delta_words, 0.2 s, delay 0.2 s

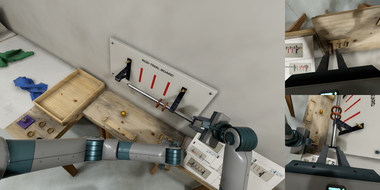R 329 632 350, -13 78 61, 46 -50 74, 33. L 295 872 333, 30 82 49, -85 0 52, 27. Base. Camera 951, 11 79 60, 99 -14 0

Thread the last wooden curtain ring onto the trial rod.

R right 0 tipaway 0 close 10 L right 6 down 20 away 11 cw 1 B500500500
